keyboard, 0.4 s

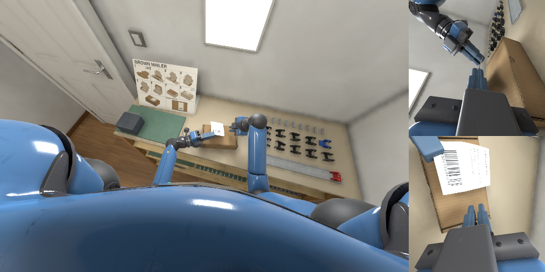R 161 686 396, -29 89 36, 6 -36 93, 9. L 46 673 351, 96 2 29, 1 99 -10, 0. Base. Head 9 63. Camera 1651, 0 89 45, 100 0 0

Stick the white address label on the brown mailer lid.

L> f1 s9
